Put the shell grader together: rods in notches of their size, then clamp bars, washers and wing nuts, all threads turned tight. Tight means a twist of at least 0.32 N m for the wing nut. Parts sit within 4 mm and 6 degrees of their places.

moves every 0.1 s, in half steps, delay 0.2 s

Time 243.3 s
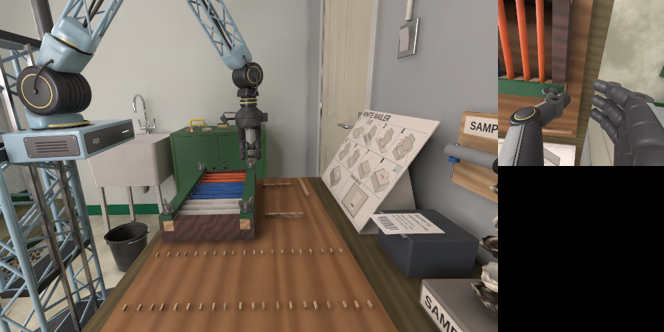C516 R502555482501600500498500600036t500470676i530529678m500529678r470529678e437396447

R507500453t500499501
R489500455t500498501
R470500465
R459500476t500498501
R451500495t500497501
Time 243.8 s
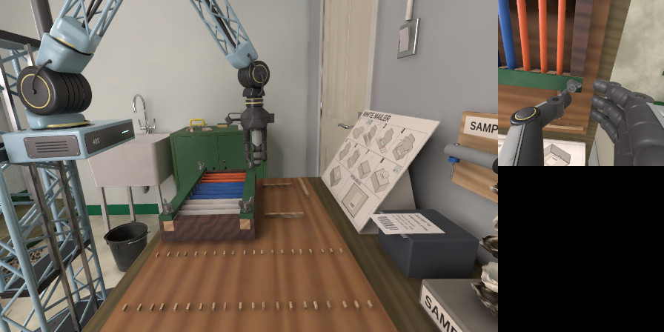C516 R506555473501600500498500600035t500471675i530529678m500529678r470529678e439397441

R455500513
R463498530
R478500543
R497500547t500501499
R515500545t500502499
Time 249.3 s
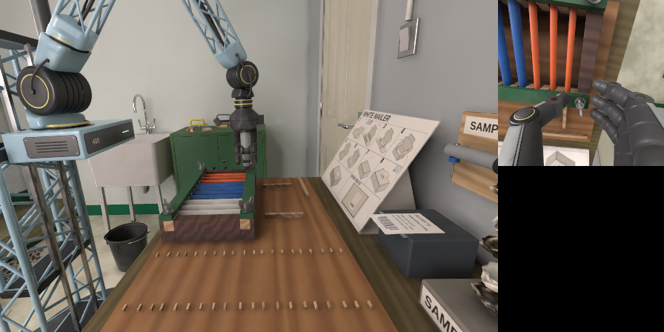C516 R497555468501600500498500600038t500467676i530529678m500529678r470529678e434393440

R502500498t500503500i500499500m500498500r500498500
Rt500505500i500496500m500495500r500495500
Rm500495500r500495500
Rt500505500i500496500m500495500r500495500
Rt500505500i500496500m500495500r500495500
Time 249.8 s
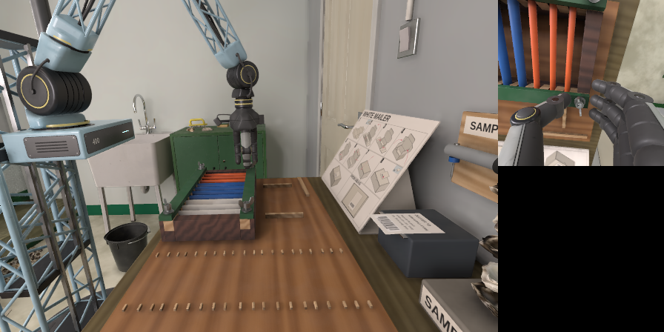C516 R497555469501600500498500600032t500471676i530527678m500526678r470526678e434393440

Rt500505500i500496500m500495500r500495500
Rt500505500i500496500m500495500r500495500
Rt500505500i500496500m500495500r500495500
Rt500505500i500496500m500495500r500495500
Rt500505500i500496500m500495500r500495500
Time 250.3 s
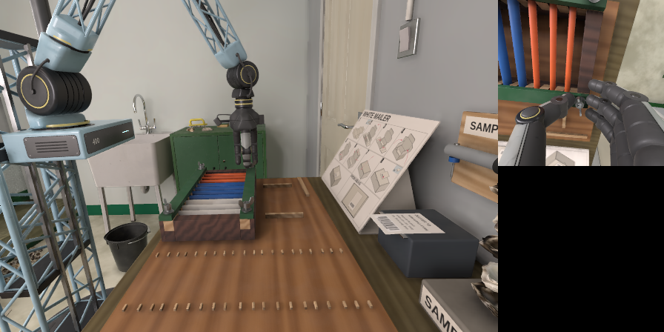C516 R497555469501600500498500600018t500478676i530521678m500519678r470519678e434393440

Rt500505500i500496500m500495500r500495500
Rt500505500i500496500m500495500r500495500
Rt500499500i500496500m500495500r500495500
Rt500499500i500496500m500495500r500499500
Ri500496501m500496500
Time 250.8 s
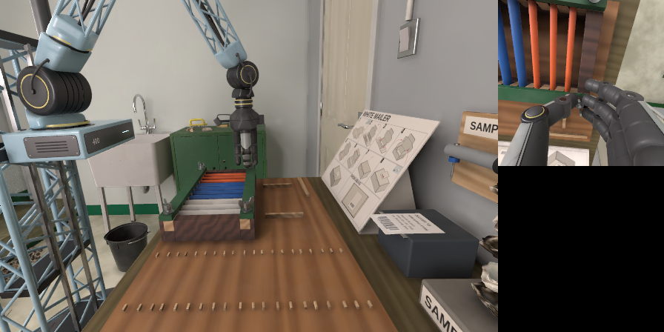C516 R497555469501600500498500600005t500484676i530515678m500512678r470512678e434393440

Ri500496501
Ri500495500m500499500
Rt500505498i500498498m500496498r500496498
Rt500512495i500495497m500493497r500493497
Rt500514494i500496497m500492496r500492497
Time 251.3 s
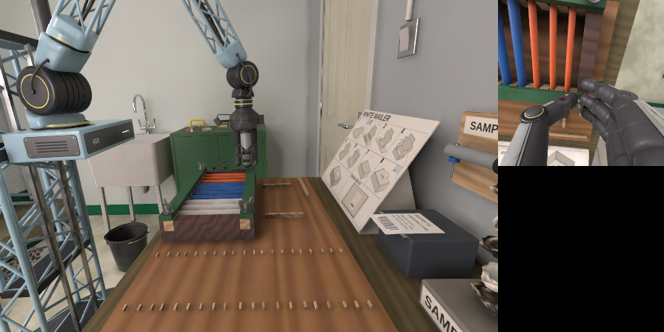C516 R497555469501600500497500600003t500482676i530509678m500509679r470512678e434393440

Rt500515494i500495498m500490496r500492497
Rt500515493i500495498m500488495r500492497
Rt500517492i500495498m500485494r500492497
Rt500515493i500497499m500486494
Rt500518491i500498499m500484493
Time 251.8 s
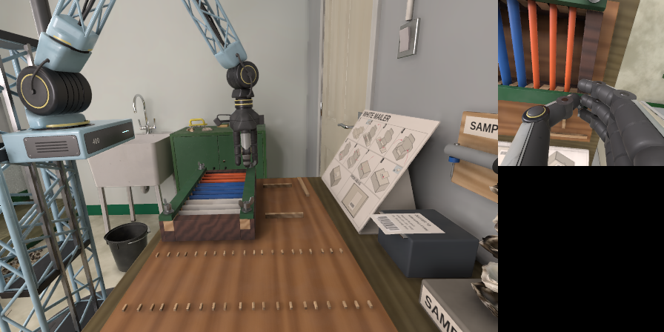C516 R497556469501600500497500600000t500487674i530502675m500509678r470507677e434394440

Rt500517492
Rt500517491
Rt500515493i500501500m500485493r500494497
R500496498
hold
Rt500516492i500499500m500484493r500493497
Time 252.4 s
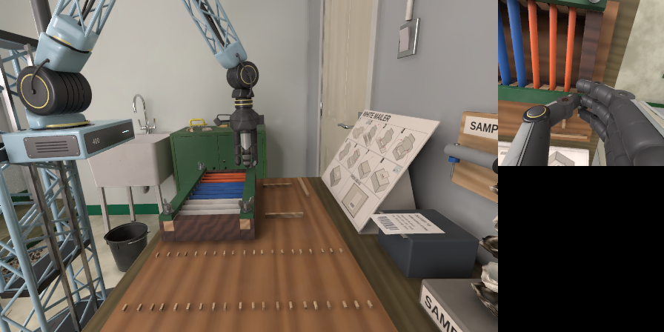C516 R497556469501600500497500600000t500488674i530500674m500509678r470507677e434394440

Rt500518490i500498499m500482491r500492496
Rt500521489i500496499m500480491r500490496
R500498502500512500500t500522488i500496498m500480490r500489495
R500496504500532500500t500523488i500496499m500478490r500488495
R503496508500560500500
R505498510498588500500t500520490i500500501m500478490r500491496
R507496511498604500500t500517492i500502501m500479491r500493497
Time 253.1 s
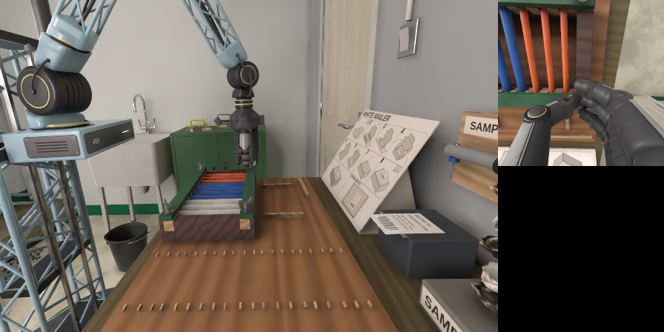C516 R497555469501600501512499599000t500489674i530496672m500510679r470506677e434393441

R509496511500610500500t500520490i500501500m500478490r500491496
R511498509500610500500t500523488i500499499m500477489r500490496
R513498505498610500500t500523487
R515498504498610500500t500524487i500498499m500476488r500489495
R514498501498610500500
